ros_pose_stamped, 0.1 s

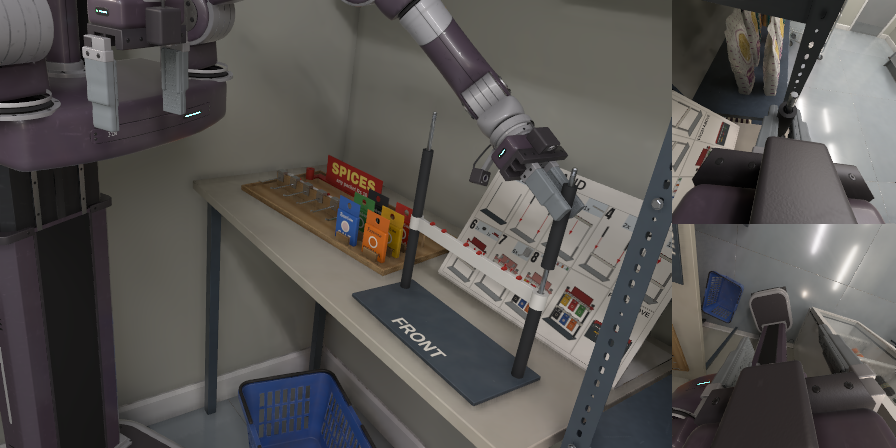R 299 -187 417, 1 1 -100, 0 -100 -1, 94. L 737 178 307, 74 -45 -49, -51 -86 1, 19. Base. Camera 795 -683 601, -40 82 -41, 88 47 10
right_pose: {position: {x: 0.2987, y: -0.1865, z: 0.4172}, orientation: {x: -1.000, y: 0.000, z: -0.003, w: 0.004}}
right_gripper: {position: 0.0940}
left_pose: {position: {x: 0.7371, y: 0.1776, z: 0.3066}, orientation: {x: 0.833, y: -0.227, z: 0.485, w: 0.139}}
left_gripper: {position: 0.0192}
base: {forward: 0.0000, left: 0.0000, turn_left: 0.000}

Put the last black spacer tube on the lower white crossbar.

right_pose: {position: {x: 0.2983, y: -0.1862, z: 0.4173}, orientation: {x: -1.000, y: 0.000, z: -0.002, w: 0.003}}
left_pose: {position: {x: 0.7357, y: 0.1794, z: 0.2749}, orientation: {x: 0.834, y: -0.225, z: 0.485, w: 0.138}}
left_gripper: {position: 0.0000}
base: {forward: 0.0000, left: -0.0001, turn_left: 0.001}
